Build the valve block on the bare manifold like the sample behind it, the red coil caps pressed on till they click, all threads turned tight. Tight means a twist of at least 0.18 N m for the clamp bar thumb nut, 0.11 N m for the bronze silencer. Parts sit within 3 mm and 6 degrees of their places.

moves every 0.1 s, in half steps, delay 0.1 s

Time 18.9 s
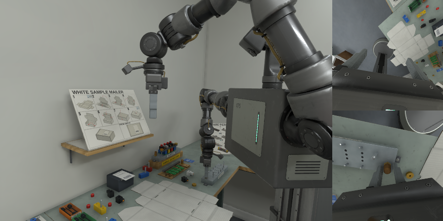C507 R565641546501600500500500400029e567514576 L487524407500600500492500600110e542439365

R500498500500386500500
R500498500500386500500
R500500500500386500500
R500500500500386500500
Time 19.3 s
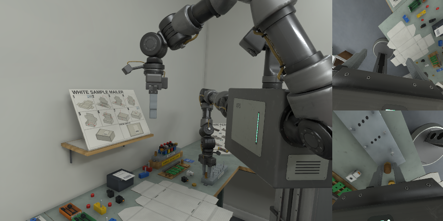C507 R565641546501600500573500432029e567514576 L487524407500600500492500600110e542439365

R500500500500384500500
R500500500500386500500
R500500500500386500500
R500500500498386499500
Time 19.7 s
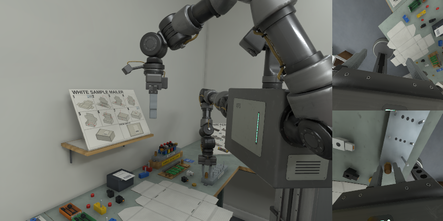C507 R565641547501600500600499509029e566514576 L487524407500600500492500600110e542439365

R500498500498386499500
R500498500500386500500
R501500498499386502500
R501500498499384502500
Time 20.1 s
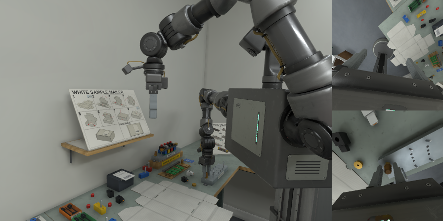C507 R565641547501600500561500579029e566514576 L487524407500600500492500600110e542439365

R502500501500386500500
R502500501500386500500
R500500500500386500500
R501500498500386500500
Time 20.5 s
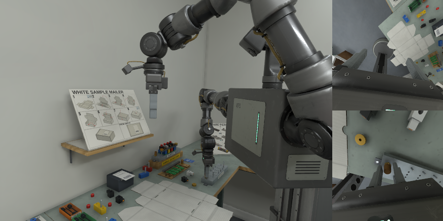C507 R565641547500600500484500599029e566514576 L487524407500600500492500600110e542439365

R501500498500386500500
R500500500498386499500
R498498499498386499500
R500498500500386500500
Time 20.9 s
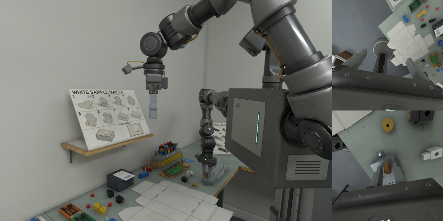C507 R565641547501600500416501554029e566514576 L487524407500600500492500600110e542439365

R500500500500394500483
R500500500500432500500
R500500500500472500500
hold
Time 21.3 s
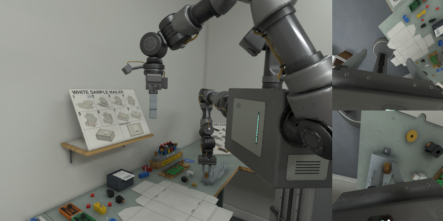C507 R565641547501600500400501506019e566514576 L487524407500600500492500600110e542439365

hold
hold
R500500500500508500500
R500500500500546500500
R500500500500588500500
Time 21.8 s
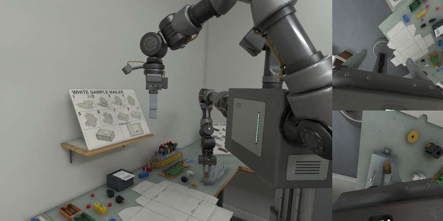C507 R565641547501600500401501512018e566514576 L487524407500600500492500600110e542439365

R500500500500610500500
R500500500500614500500
R500500500502616501500
R500500500502614501500
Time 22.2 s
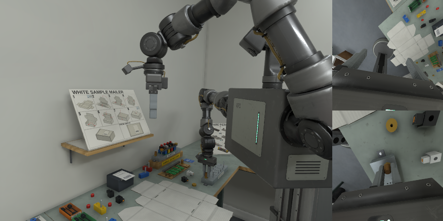C507 R565641547501600500437501578018e566514576 L487524407500600500492500600110e542439365

R500500500500614500500
R500500500500614500500
R500500500503614499500
R500500500503616499500
